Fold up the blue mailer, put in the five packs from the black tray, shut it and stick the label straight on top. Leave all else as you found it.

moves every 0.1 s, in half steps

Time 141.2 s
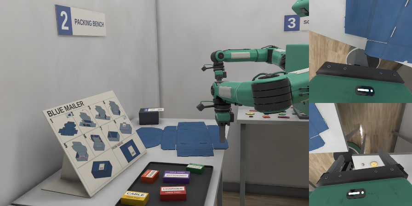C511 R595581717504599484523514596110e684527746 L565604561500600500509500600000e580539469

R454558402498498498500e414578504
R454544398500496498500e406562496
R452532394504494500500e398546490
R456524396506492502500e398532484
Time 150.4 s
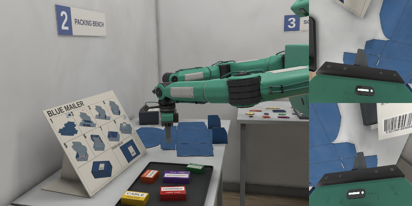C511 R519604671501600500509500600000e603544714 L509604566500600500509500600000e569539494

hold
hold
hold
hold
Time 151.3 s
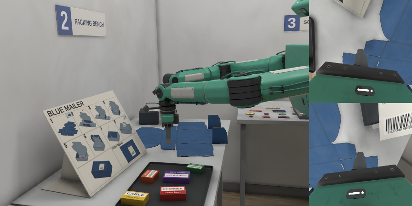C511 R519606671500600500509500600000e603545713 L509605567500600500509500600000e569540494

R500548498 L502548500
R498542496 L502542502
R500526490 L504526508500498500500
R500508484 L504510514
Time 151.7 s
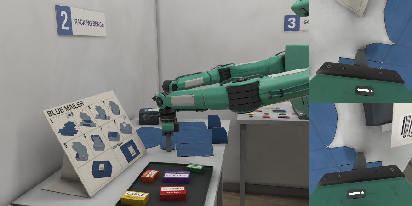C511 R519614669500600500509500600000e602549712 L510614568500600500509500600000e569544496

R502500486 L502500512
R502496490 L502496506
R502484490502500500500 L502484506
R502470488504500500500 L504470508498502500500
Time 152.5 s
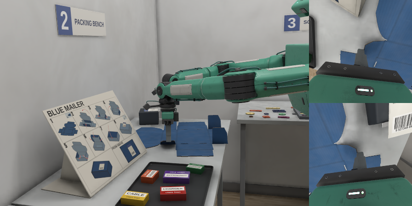C511 R519605666500599510509490599000e599544709 L510604571499600490509510599000e567537502

R502504506498500500500 L502506492504500500500
R504528526488498500500 L500528472512500500500
R504544524484500502500e516522516 L500544474514500498500
R502546508486500502500 L502546490514500498500
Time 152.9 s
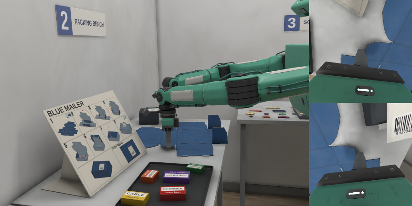C511 R519612670500600502509498600000e601547711 L509611567500600497509503600000e568540497

R500528494490500502500 L502528506510500500500
R500502486490500500500 L502502510510500500500
R502478486478500502500 L504480512524500500500
R502468486462500504500 L504468510540500498500
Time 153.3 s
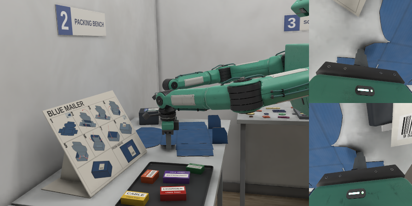C511 R518612668499599489509511599000e603549713 L510611569501599512509488599000e569544494

R502462478452498504500 L504462520548500496500
R500458470450498504500 L504460530550500496500
R498462458458500504500 L506464542542500496500
R496468446472500504500 L506468552528500498500
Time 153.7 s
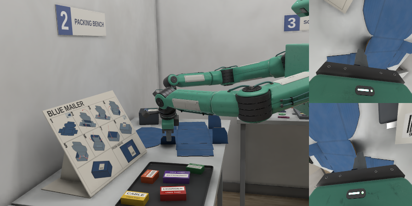C511 R518604660496590457508543590000e608553717 L510603577504590543508457590000e573549485

R496476440e484500484 L506476558
R498486440 L506484558
R496498440504500500500 L508496558498500500500
R496510442506500500500 L506508556494500500500
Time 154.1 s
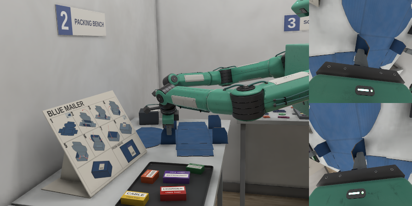C511 R517602648496590456508544589000e604553713 L512601590504589545508455589000e570549492

R498518448510500498500 L506520550488500502500
R498526458516500498500 L506528542484500502500
R498532466522500498500 L504532532478500502500
R500534472526500498500 L504534524474500502500
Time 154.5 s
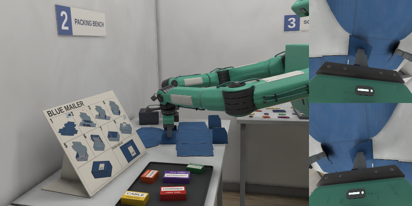C511 R516608639498595468508532594000e598553706 L512607598503595532508468594000e567548504

R500528484524502500500 L502528514478500502500
R502520490520500500500 L502520506482500502500
L502510502490500502500
R502502498504500500500
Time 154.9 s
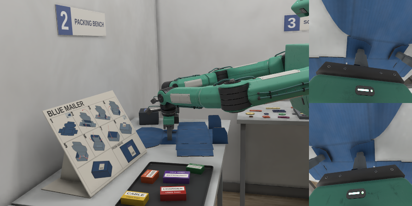C511 R516612637498598479508521597000e595553701 L512611600502598521509479597000e566547513

hold
L502500498500500500500
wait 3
R504460502508500498500e490472494 L504448496490500500500
R504422504514500498500e482448490 L506402492480500502540
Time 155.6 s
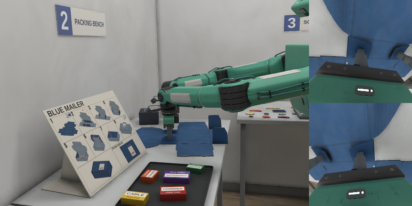C511 R516610638499598482509518598000e594550701 L512608599502598518509482598000e566545513

R504408504516500498500 L512396492480500504540
R504424506516500496540 L524428490486500506540
R494448512512500488540 L548460486492500512520
R486472522508500480540 L574484480496498516500
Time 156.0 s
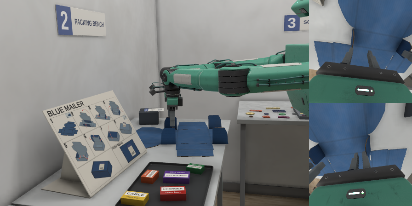C511 R516594640503600493509507599023e590540698 L518592597496600507509493599045e565533511

R480486530506498472522 L578496478498498516500
R476492538506498464500 L574498480500500516500
R472496540506498462500 L568498484500500514500e508486462
R482496526504500474500 L578498480498500516500
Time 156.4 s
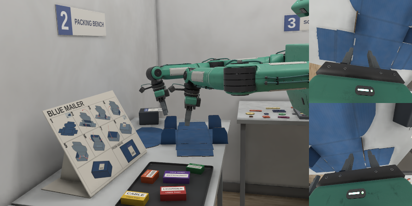C511 R511592647524597496509502600045e583538682 L532591594485599507509495599045e567530500

R496496512502500488500 L598496476498500522500
R504498504 L612498474498500524500
L614496474498498524500
L612498472498498524500
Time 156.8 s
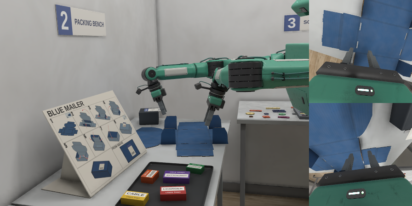C511 R509591649533594497509500600045e581537677 L556591587466594505509498600045e569527493

L612498472498500524500
L582498480498500518500
L540498492
hold
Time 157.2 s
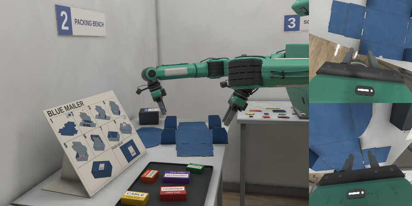C511 R509591649533595497509500600045e581537677 L573591583454589505509500600045e569526494

hold
hold
hold
R504496500
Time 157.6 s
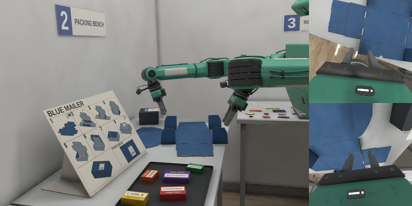C511 R509591649533595497509500600045e581537677 L573591583455589504509500600045e568526494

R506496502 L502498500
hold
hold
hold
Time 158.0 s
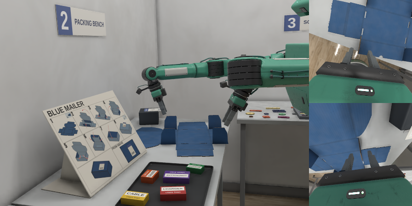C511 R509591650533595497509500600045e581537678 L573591583455589504509500600045e568526494

R514520498500500494497 L486526500502500516497
R524544498498502490500 L470554500502500534500
R526558498498502486500 L464564502504502540500
R524550500498502486460 L466556502504502538460
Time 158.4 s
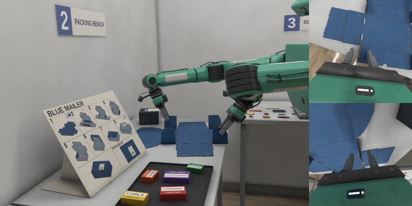C511 R513601649540592496510500600032e581542677 L566602584436577506510500600032e567532497

R518528498500500492460 L480534500502500524460
R508508498500500498479 L496510500500500510479
hold
L502500498500500500500
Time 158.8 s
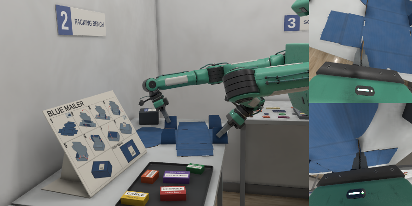C511 R514603649542591496510500599002e581545676 L565604584431572507510500599002e567536500

hold
R504496500502500504500 L502500500500500498500
R506492500502500514500 L498498500500500490500
R512488502504500528500e528490576 L496496500498500480500
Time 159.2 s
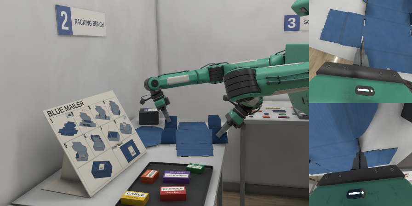C511 R515603649536593497510500599002e583544680 L564604584435576507511499599002e567535498

R518484502504500542500 L492494500496498470500
R524482500504500550500 L490494500494498460500
R528482500506500560500 L486496500494498452500
R534484498508500570500 L482496498494498444500
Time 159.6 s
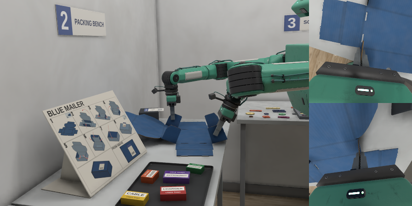C511 R520600649496600501511499599002e594542703 L562603584461592504511500599002e569531493

R538486498508498576500 L478498498494498438500
R542492498508498580500e576510582 L476502500494496434500
R544500496506498572500e566518562 L476504500492496434500
R546506494504496556500e552528542 L476508500492498434500
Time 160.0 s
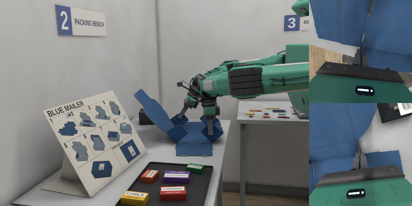C511 R529599648443582507512500599002e610544721 L557603584512599499511499599002e569533493

R546516492504496536500e536528526 L478512502492498440500
R542528490502496518500 L478516502494496450500
R536538490500496506500 L478520502494496460500
R528542492500496498500 L478522502496498472500
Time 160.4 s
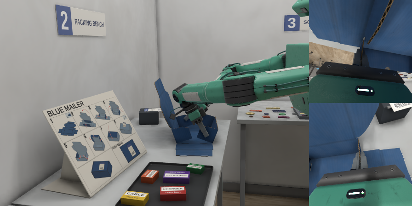C511 R536602648429570508512500599003e616549725 L553604585549587495511499599002e566541504

R518538492 L480528504498498484500
R506524494500496492500 L480534502498496490500
R500514494 L484534502498498494500
R500512496 L492528502
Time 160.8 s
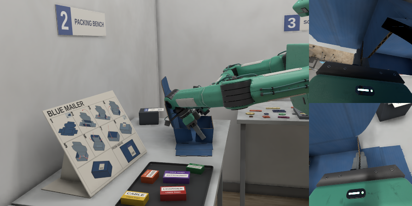C511 R538603647429570508511500599002e617551725 L550607585557582494511500599003e566545510

hold
hold
R500512494500498494520
hold
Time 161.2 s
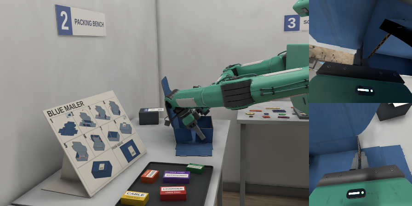C511 R538604647430571508511500599017e617551725 L549607585556582494511500599002e566545510

hold
hold
R500498500500498498500
hold
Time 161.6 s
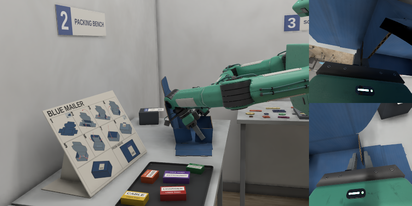C511 R538604647431572507510500600022e617551725 L549607585556583494511500599002e566545510

R500498500500500498500
R504472500498502476500e492488498
R508436500496502450500e480486488
R512422502494500440500e474474486
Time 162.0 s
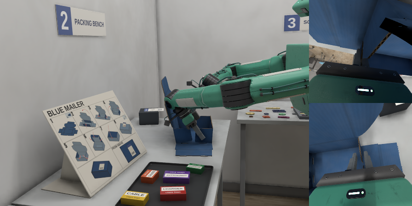C511 R539596647449586506511499599022e615549724 L549607585556583494511500599002e566545510

R516440510494498448500e478468488
R518464532496498460478
R524488568496500466500
R532506598496500468500
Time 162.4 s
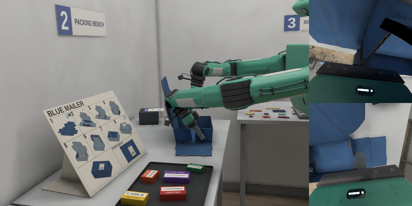C511 R543590658477597502510500599000e615544725 L549607585556583494511500599002e566545510

R534516610498500470500
R534524610498500474500
R534532608498500476500
R528550592498500480500e544504524
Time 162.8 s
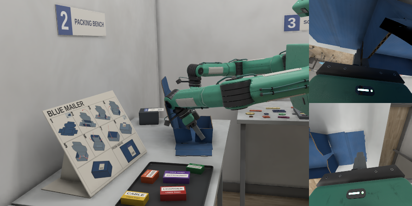C511 R551596682495600500510500600000e628544734 L549607585556583494511500599002e566545510

R518578562500500488500e526512512
R508580534502500494500
R502544514
hold
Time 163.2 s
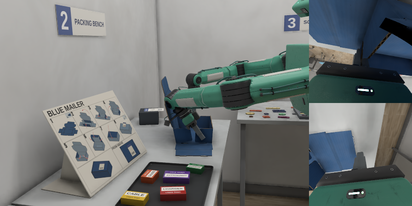C511 R553608689500600500510500600000e633546736 L549607585556583494511500599002e566545510

R500498498
hold
hold
hold
R496500496
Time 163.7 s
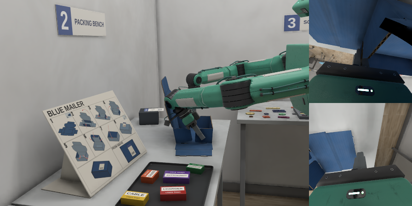C511 R553608689500600500510500600000e633546736 L549607585556583494511500599002e566545510

R494502496
hold
hold
hold
R512500498500504500500
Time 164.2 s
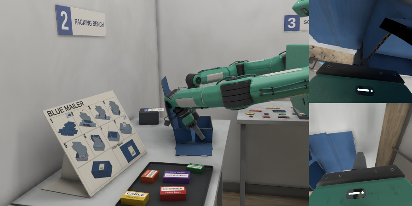C511 R552609688500600500510500600000e632547735 L549607585556583494511500599002e566545510

R524506496500508500500
R520524496500506500500
R508538494
R500528488
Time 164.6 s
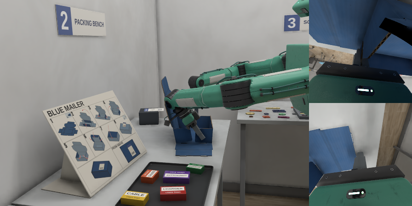C511 R556612688500600500513500599000e634548736 L549607585556583494511500599002e566545510

R496510482
R496502482
R498496490
R498482490502500500500
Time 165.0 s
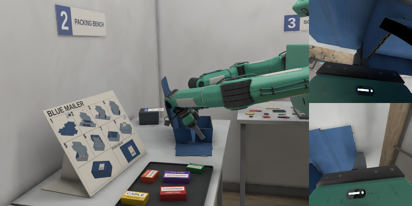C511 R556614686500600501514499599000e633549735 L549607585556583494511500599002e566545510

R498466488508500500500
R498450478516500498500
R496442468524500496500
R494446458526500496500
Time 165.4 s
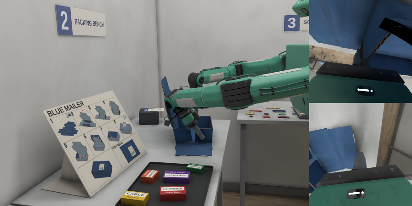C511 R555605684502599514514486598000e627546733 L549607585556583494511500599002e566545510

R496462462520500498500e454486474
R500498502498500500500e504490504
R506536542476498502500
R506566544468500504500
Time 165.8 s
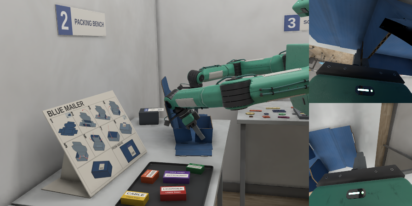C511 R555604684502599515514485598000e627545733 L549607585556583494511500599002e566545510

R502574520470500506500
R498548498478500504500
R498508488486500502500
R498482486478500504500
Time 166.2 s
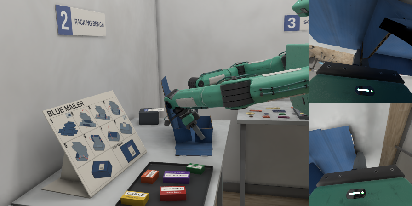C511 R555613685500600498514502599000e634548736 L549607585556583494511500599002e566545510

R500470488462498506500
R500462480450498508500
R496460468444500508500
R494462456446500506500
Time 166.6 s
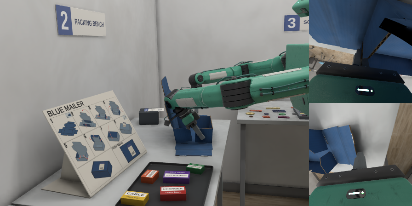C511 R555607682495595469513531594000e642548739 L549607585556583494511500599002e566545510

R494468448452500506500
R492480444462498506500
R492492448474500504500e494510496
R494506458
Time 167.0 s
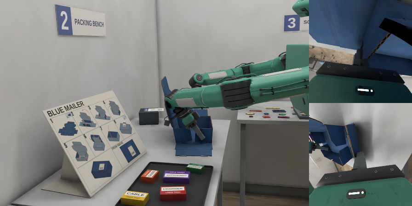C511 R554601672491580441511560579000e644550740 L549607585556583494511500599002e566545510

R496518468500500500500
R498528482508498498500
R500524494512500498520
R500496494518500498500
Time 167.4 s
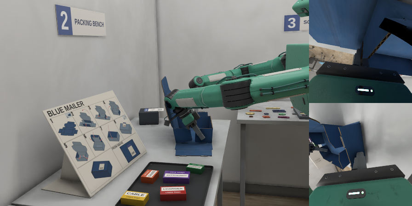C511 R553605668491581442511559580000e642552738 L549607585556583494511500599002e566545510

R500464486522500496540
R498450476526500496540
R498452470532500496540
R496462462536500494500
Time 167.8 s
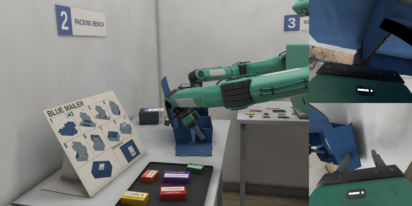C511 R553596663493590458512543590079e635548736 L549607585556583494511500599002e566545510

R494472454538500494500
R492484448536500494500
R492492446534500494500e420482450
R492504448532500484500e412480438
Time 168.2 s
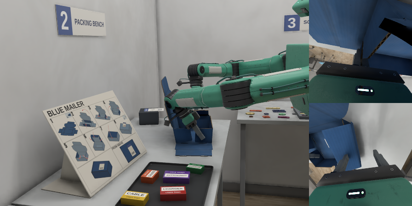C511 R551592653498598482513518597079e618544728 L549607585556583494511500599002e566545510

R494516454530498472486e410494426
R500534468518498456500e424512428
R506548484506498448481e444524438
R514554494498500448500e460532450
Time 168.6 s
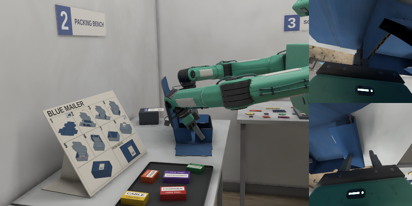C511 R551598646527596495514501599050e603545713 L549607585556583494511500599002e566544510

R518552498496500454495
R514546498498500470500
R512546504502500484460
R512536510504500492460
